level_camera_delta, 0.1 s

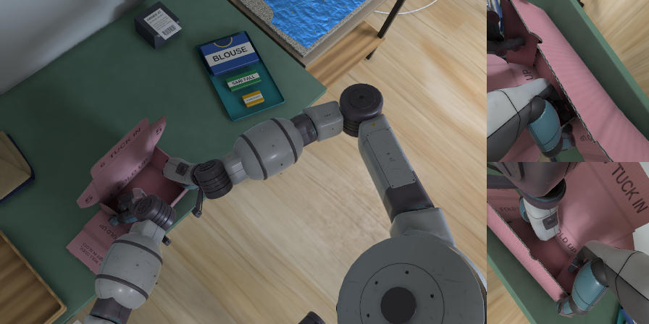R -20 1446 559, 13 97 22, -88 2 47, 44, tips 21 14 153, 22 103 155, 9 54 93. L -226 1494 454, -79 60 -14, -19 -46 -87, 1, tips 23 -36 136, 29 -59 131, 9 -56 79. Base. Camera 1509, 11 91 39, 99 -11 0

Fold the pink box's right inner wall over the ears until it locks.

R493503508500502498499t500501500i499498500m500500500 L500513499497500502499t503484492i500501500m500500500 B500500500
